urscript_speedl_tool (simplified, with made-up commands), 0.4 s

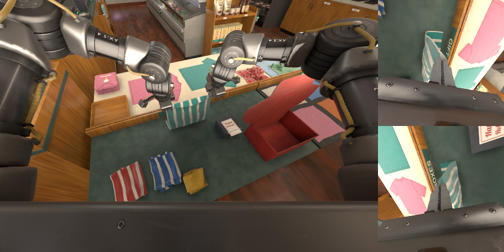R 115 445 524, -7 91 41, 31 41 -86, 3. L -113 446 441, -7 91 40, -31 -41 86, 3. Base. Head 0 54. Camera 1506, 0 81 58, 100 0 0

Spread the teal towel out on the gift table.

right: speedl(in_tool([-0.004, 0.165, 0.063, -0.07, 0.07, -0.01]), a=5)
right: rq_move(245)
left: speedl(in_tool([0.003, -0.166, 0.063, 0.08, 0.00, -0.01]), a=5)
left: rq_move(245)
set_base([0.000, 0.000, 0.000])
set_head([0.00, 0.00])
